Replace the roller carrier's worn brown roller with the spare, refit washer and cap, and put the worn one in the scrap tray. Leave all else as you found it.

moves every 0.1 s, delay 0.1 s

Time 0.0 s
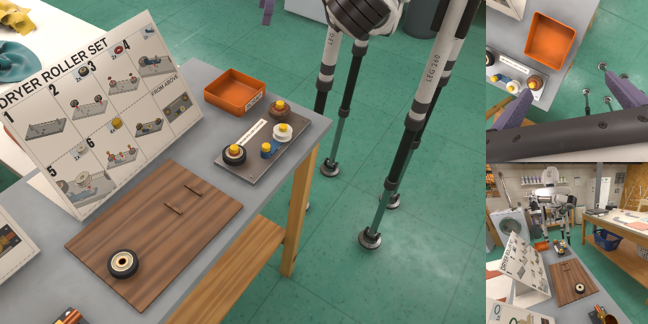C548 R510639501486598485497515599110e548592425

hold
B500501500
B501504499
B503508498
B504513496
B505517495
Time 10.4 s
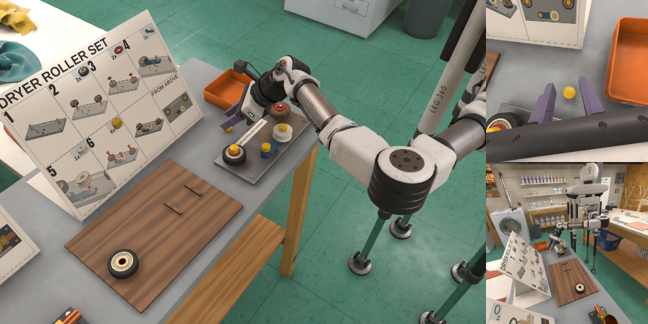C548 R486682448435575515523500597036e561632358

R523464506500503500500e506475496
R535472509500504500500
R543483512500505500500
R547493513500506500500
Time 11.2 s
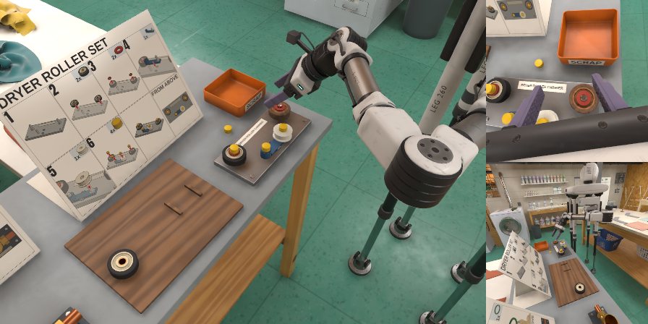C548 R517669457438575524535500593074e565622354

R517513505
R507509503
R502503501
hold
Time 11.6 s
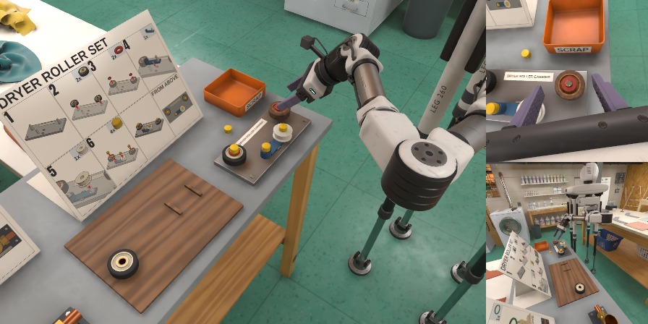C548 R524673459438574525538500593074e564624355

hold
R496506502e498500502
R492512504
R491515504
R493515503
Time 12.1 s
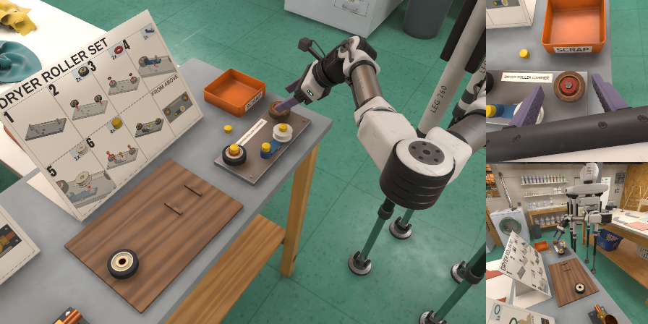C548 R522676460438575525538500593074e563625356

R495514502
R497513501
R499510500
R499508500
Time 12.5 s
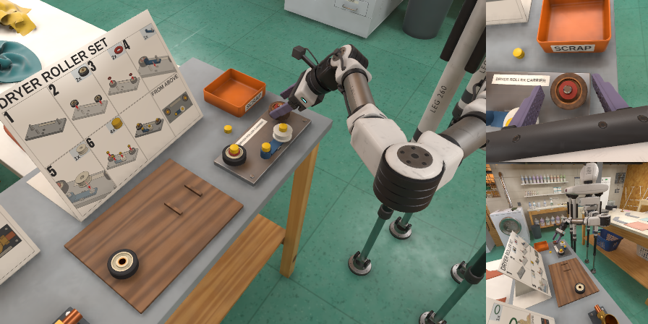C548 R520681460438575525538500593074e562629357

R500505500
hold
hold
R500500500500501500466
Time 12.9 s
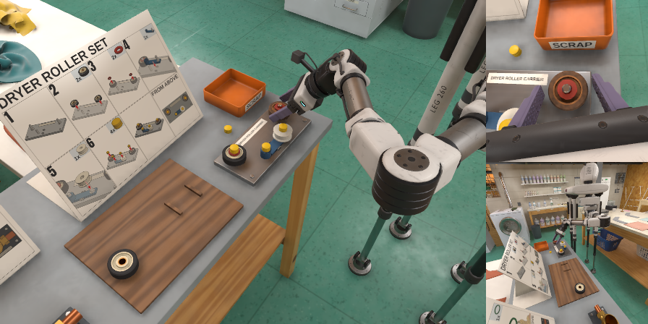C548 R520684460438575525538500593074e562630357

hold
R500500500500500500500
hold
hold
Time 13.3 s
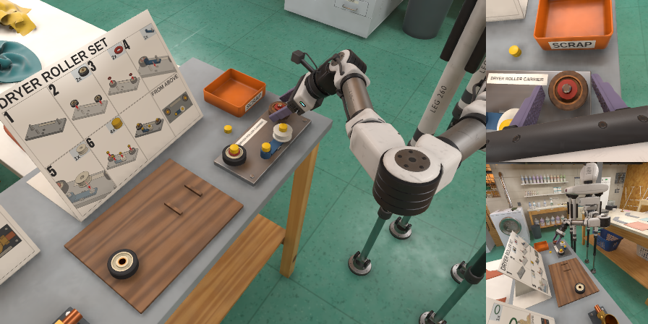C548 R520684460439575526538500592064e562630356

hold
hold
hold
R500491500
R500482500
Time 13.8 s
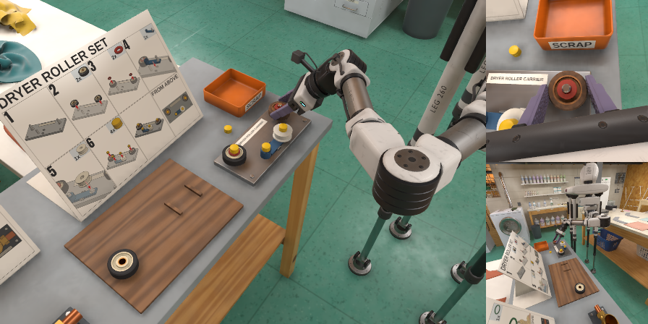C548 R520684460439575526538500592056e562630357

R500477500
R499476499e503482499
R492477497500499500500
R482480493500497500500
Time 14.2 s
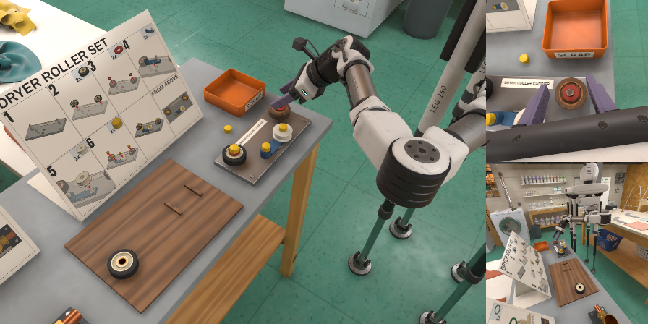C548 R519674460438575525538500592053e563625356

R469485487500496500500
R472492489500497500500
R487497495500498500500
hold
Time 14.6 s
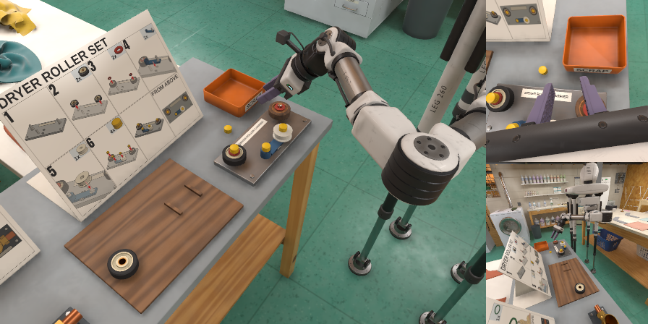C548 R509669456437575523534500594040e564621355

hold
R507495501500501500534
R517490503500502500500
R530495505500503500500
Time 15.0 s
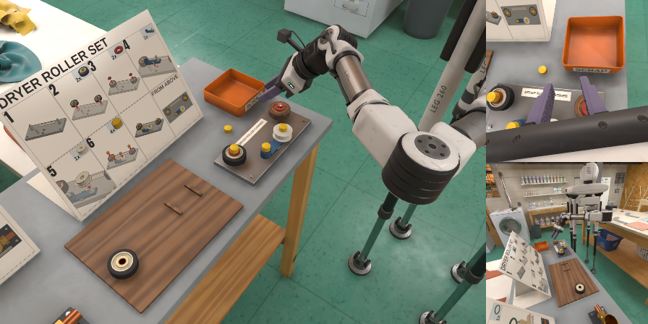C548 R511667456438575523534500594040e564621355

R537506506500503500500
R528517505500502500500
R514521503500501500500
R504515501
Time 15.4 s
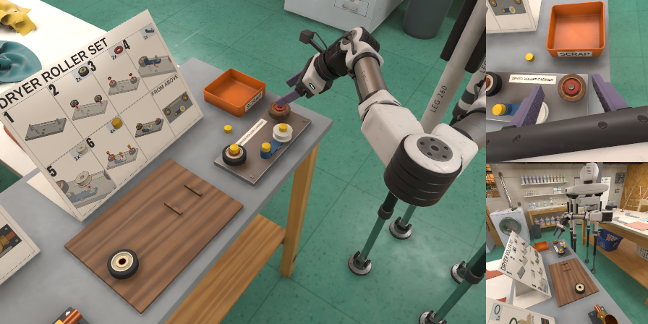C548 R523671459438574525538500593074e565621355

hold
hold
hold
R496506502
R492512504
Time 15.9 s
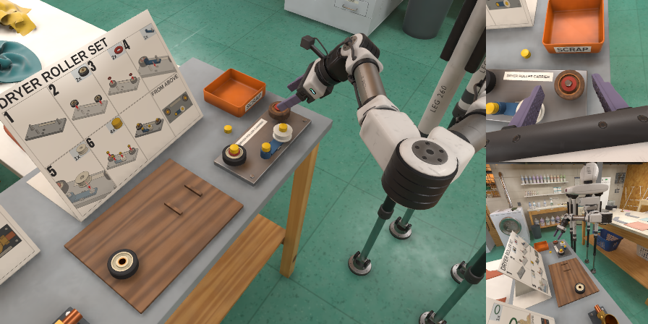C548 R524673459438575525538500593074e564623355

R491515504
R493515503
R495514502
R497512501
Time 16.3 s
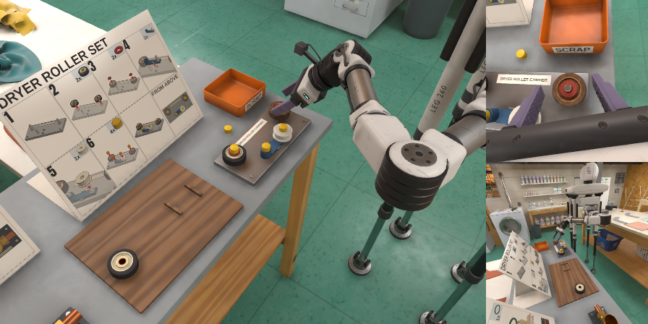C548 R520679460438575525538500593074e562627356

R499510501
R500509500
R500505500
hold
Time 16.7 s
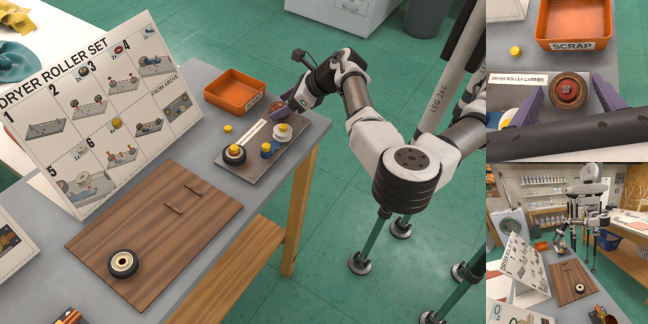C548 R520683461438575525538500593074e562630357

hold
R500500500500500500466
hold
hold
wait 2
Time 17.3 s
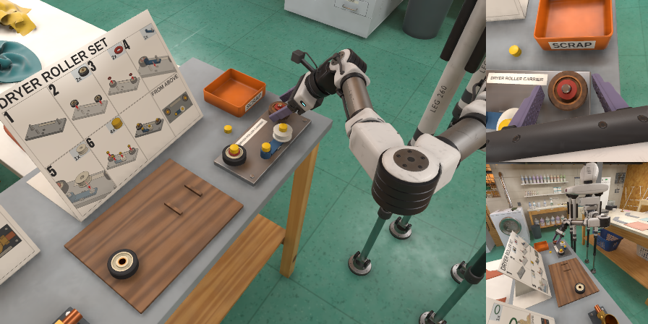C548 R520684461438575525538500593070e562630357

hold
hold
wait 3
R500491500e501490499
R500482500
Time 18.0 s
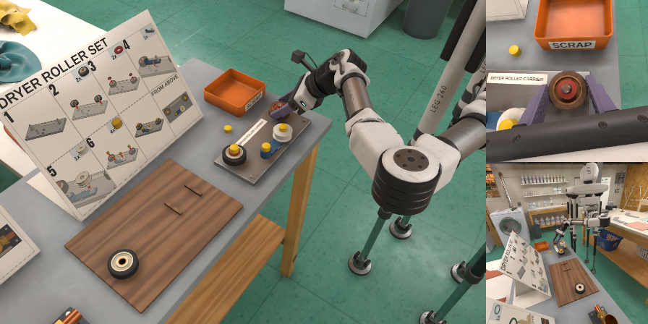C548 R520684461438575525538500593055e562630357

R500477500
R499475500
R492477497
R483479493500498500500
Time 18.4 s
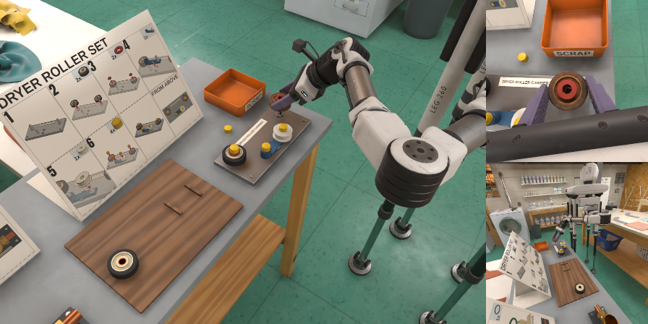C548 R519675461438575525538500593055e563624357

R469485487500496500500
R458490483500494500500
R452494480500493500500
R451497480500493501500e499500500
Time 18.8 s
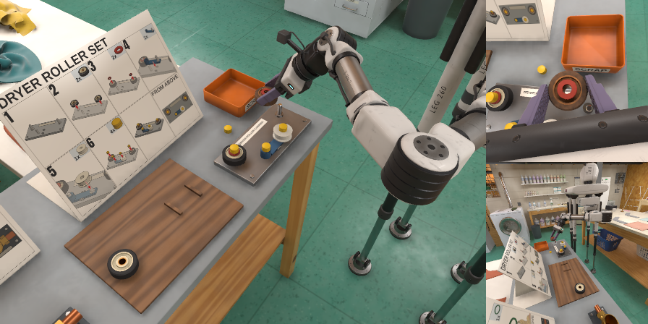C548 R510669457438575523534500594055e564622355

R451500480500493501500e497499503
R452504480500494500500
R453510480500494500500
R456518482500494500500
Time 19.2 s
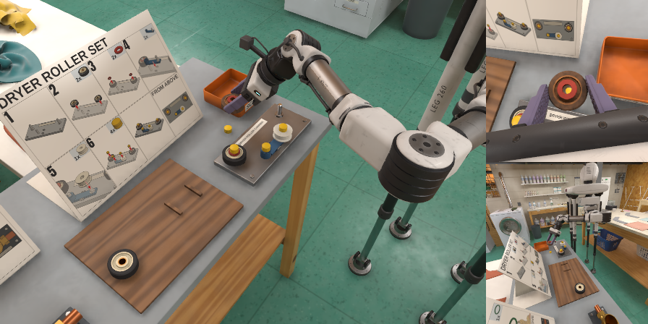C548 R487668447436575515524500597055e563622357

R465528486500495501500
R474535490500496501500
R486534495
R495528498
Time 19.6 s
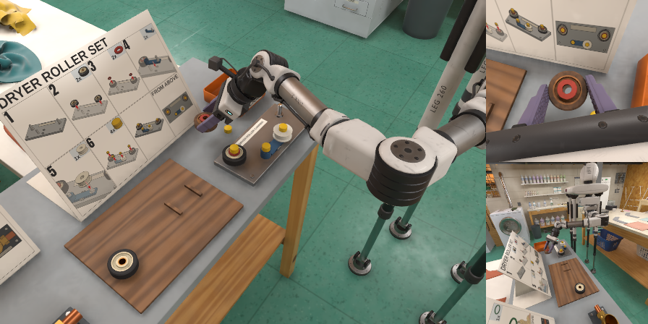C548 R472677441435575511517500599055e559629360

R499520499
R500514500
R500508500
hold
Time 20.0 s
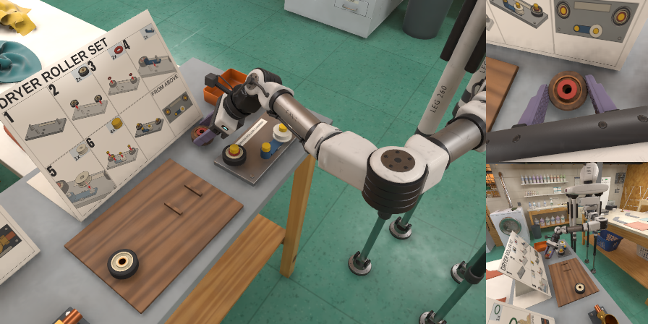C548 R470688440434575510516500599055e559635360

hold
R501501500500500500517
hold
hold
R500501500
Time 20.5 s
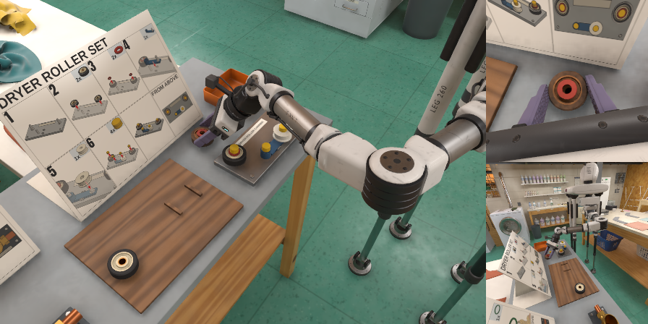C548 R470689440434574510516500599059e559635360

hold
hold
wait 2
R500490500
R500480500
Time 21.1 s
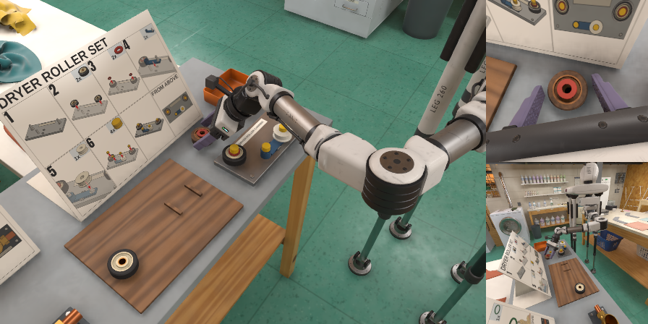C548 R470689440434574510516500599072e559635360

R499473496500499500500
R496471490500498500503e504480496
R491472476500496500500
R487473463500494501500
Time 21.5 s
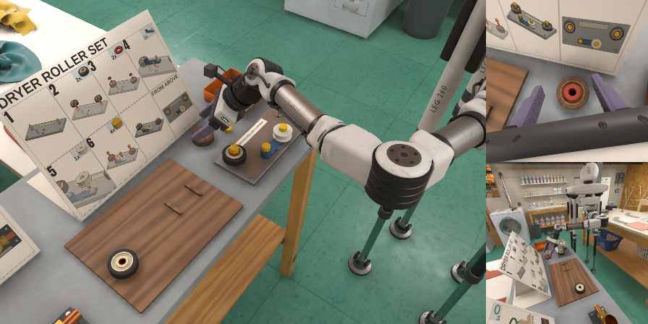C548 R469679438434574509514500599072e560629359

R484479454500493501500
R483486450500493501500
R482492448500492501500
R482495447500492501500
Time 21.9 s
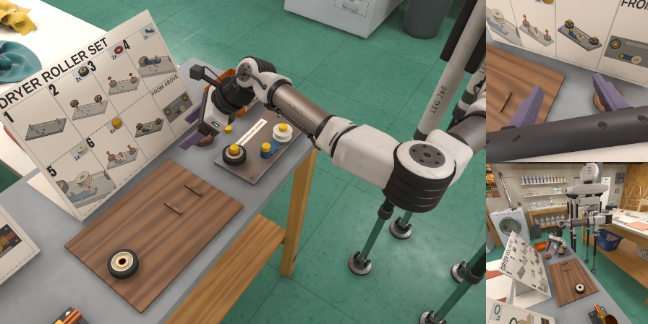C548 R463670420432574503505500600075e565625354

R482497448500492502500
R482498447500492502500
R482500447500492501500
R482500447500492501500
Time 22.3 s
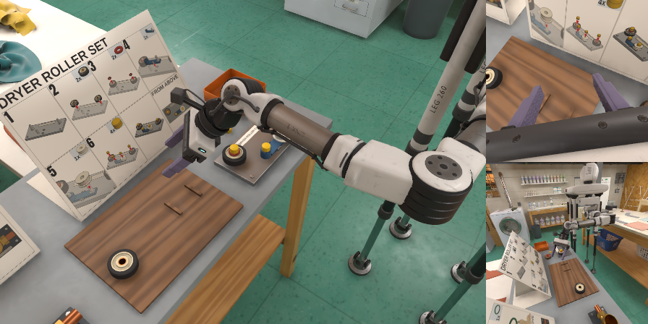C548 R455668397431572495493500600075e569626349

R483501448500491501500
R483502448500491502500e502500498
R482505448499492502500e500501500
R483507448499492501500e497506502
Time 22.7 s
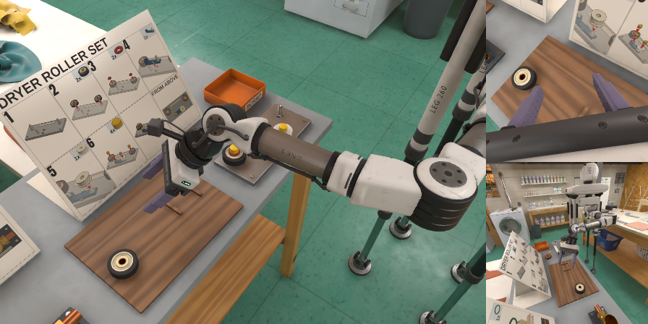C548 R448669375431571487481500598075e571627347

R484511452500492501500
R486514458500493501500
R491517472499496501500
R495517485499498501500
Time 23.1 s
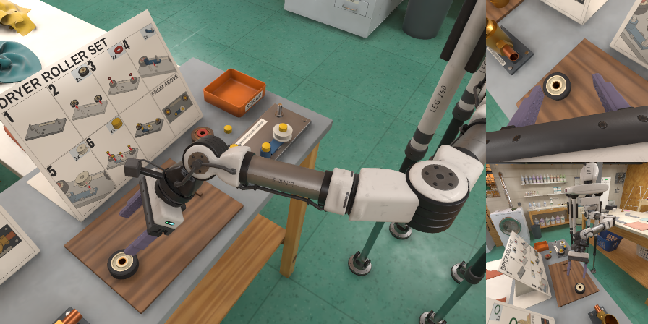C548 R441673354432570479470500595075e569631349

R498511495
hold
hold
R500500500
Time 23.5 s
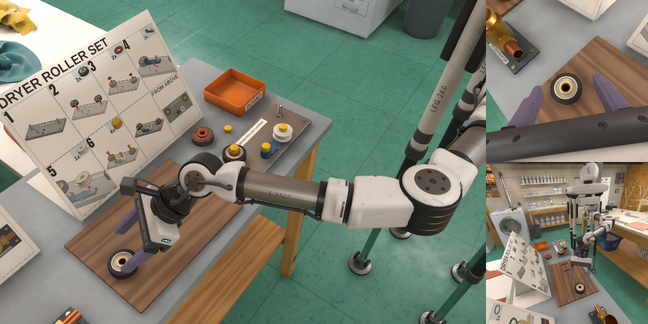C548 R440678350432570477468500595075e569633349

R499501499
R497506497
R494512495
R494516494
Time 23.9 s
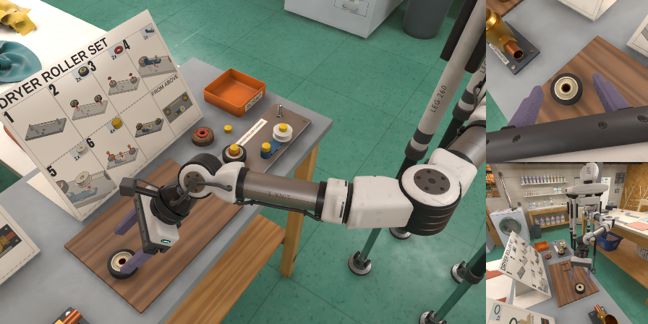C548 R440679349432570477468500595075e568634350

R495515496
R497512498
R499510499
hold
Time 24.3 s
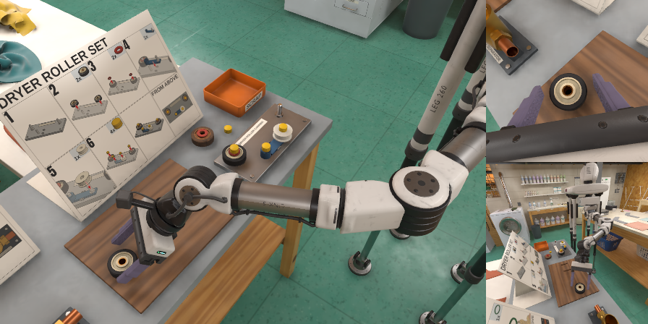C548 R437685348432570477469500595075e566637352

R500502500
hold
R500500500500500500465
hold
hold
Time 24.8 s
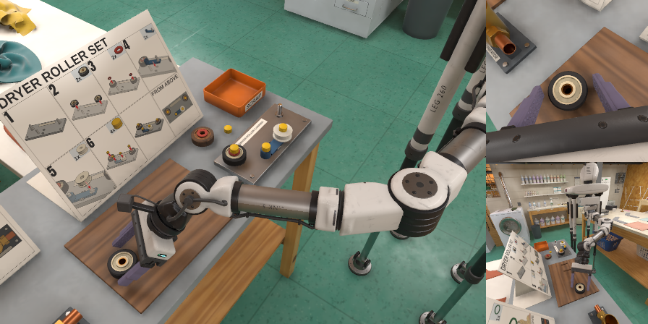C548 R437686347432570477468500595075e566638352

hold
hold
hold
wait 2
R501490501
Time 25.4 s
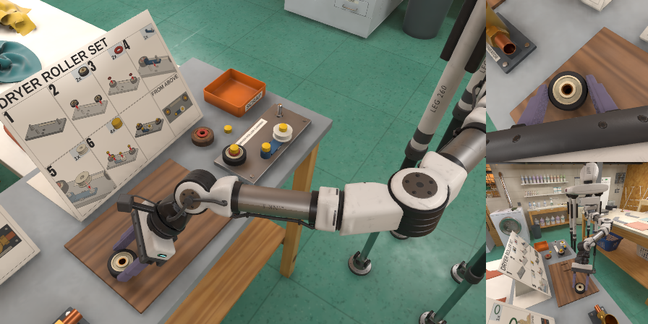C548 R437686347432570477468500595057e566638352

R502480503
R508468510500502500500
R514463519500504500500
R521464529500506500500
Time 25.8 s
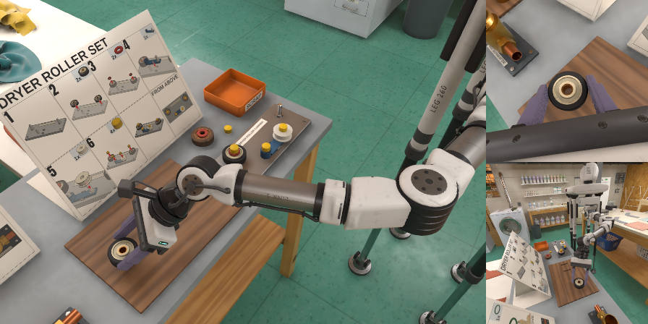C548 R440677350431570478470500595057e568634350

R527470537500508500500
R531477542500509500500
R532482545500509499500
R533487547500509499500
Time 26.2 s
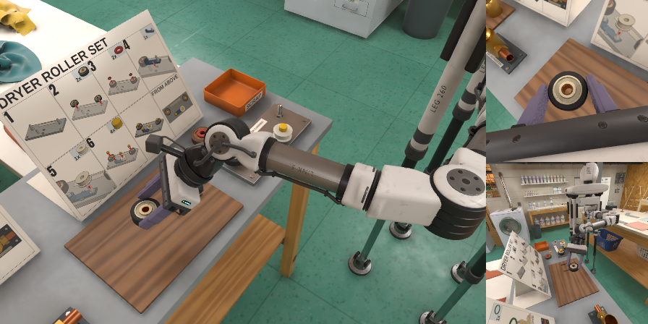C548 R451665366429569486481500598057e576627344

R534491547501510500500e514490491
R534494547501510500500e512491493
R534496547500510500500
R535498548500510499500
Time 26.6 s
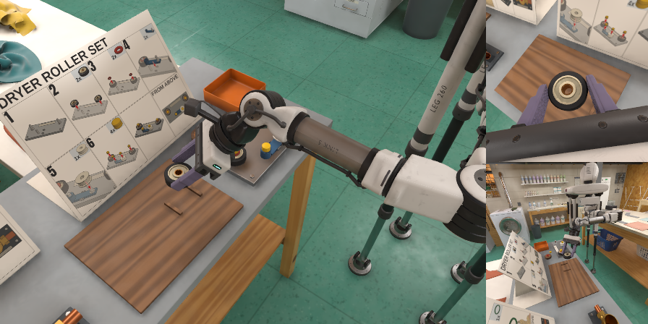C548 R465661386428569496495500600057e582622340

R535499548500510499500
R535500548500510500500
R534500548500510500500
R535501548501510499500e498496502
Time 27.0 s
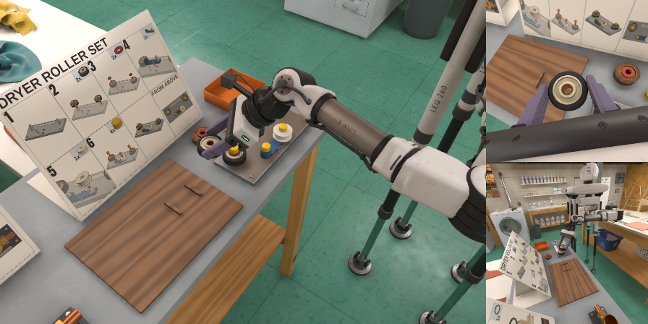C548 R480661406428569506509501600057e584621338

R535501548501510499500
R535502547500510500500
R535503547500510500500
R534504547500510500500
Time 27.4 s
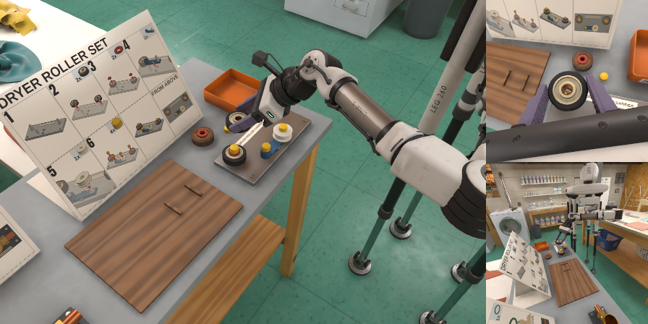C548 R493661424430570515521500598057e582620340

R534506547500510500500e484498512
R534508546500510500500
R534510545500509500500
R532515542500509499500
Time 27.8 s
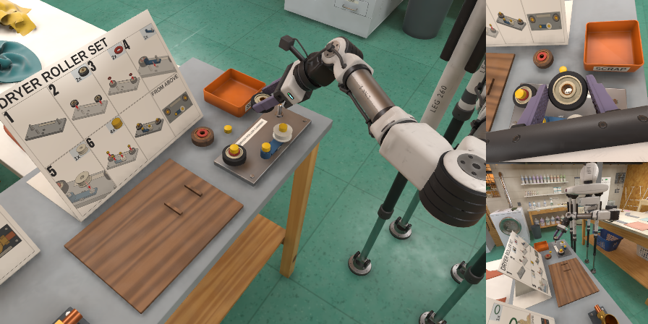C548 R509664447433570526537500593057e576620344

R528519537500508499500
R519521525500505500500
R510519513501503500500
R504512505
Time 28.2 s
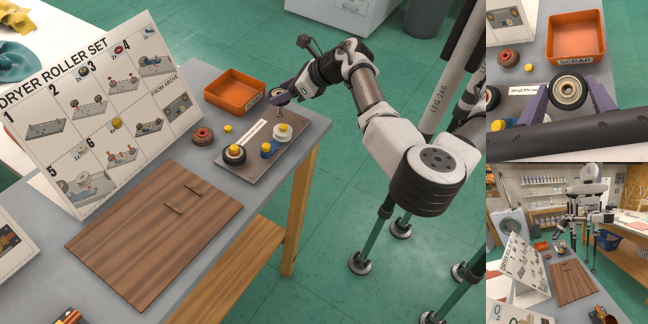C548 R519672460436570532545500589057e567624352

hold
hold
hold
R500505500e499499502
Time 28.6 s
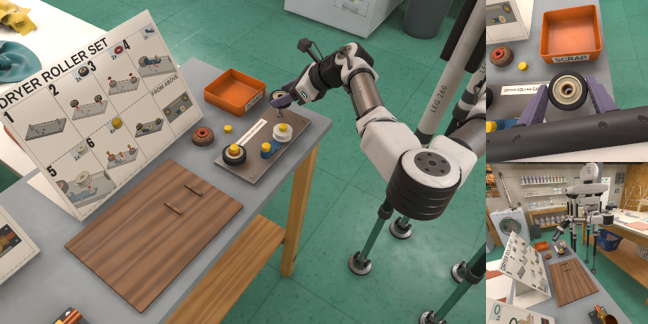C548 R520674461437570533546499589057e566627352

R500510500499500500500
R499514500
R500517499
R500517500
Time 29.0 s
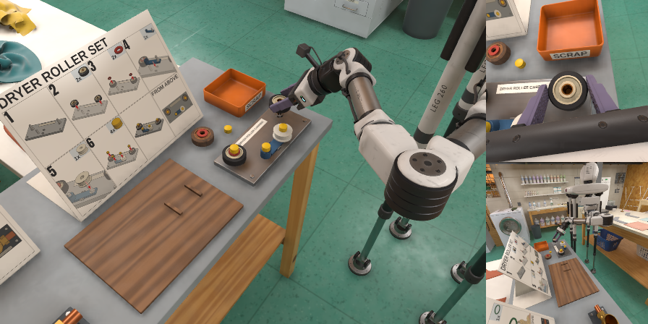C548 R520678461437570533546500589057e566628353

R500517500
R500511500
hold
hold
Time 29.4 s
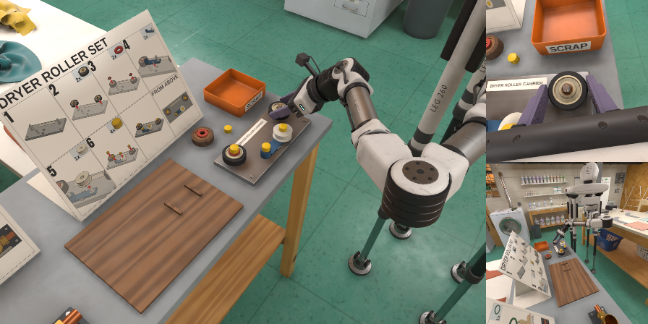C548 R520684461436570533546500589057e565633353

R500501500500500500517
hold
hold
hold
hold
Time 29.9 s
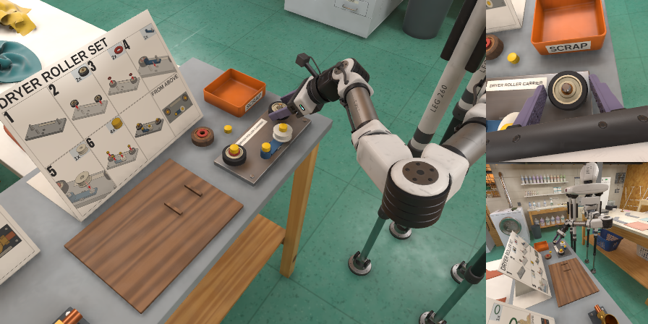C548 R520684461436570533546500589072e565633352

hold
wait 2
R500494499
R500488500
R500482500e501485500
